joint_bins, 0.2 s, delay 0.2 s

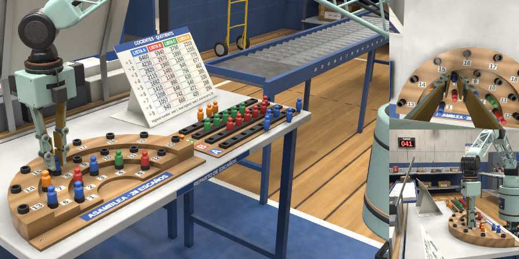R joints -47 59 65 0 57 47, 713 725 919, 0 0 -100, 0 -100 0, 20. Torso joints 150. Base. Camera -308 1374 1487, 59 -71 -39, -76 -64 0

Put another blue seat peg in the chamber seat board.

128 128 128 128 128 128 49 128 128 128 128
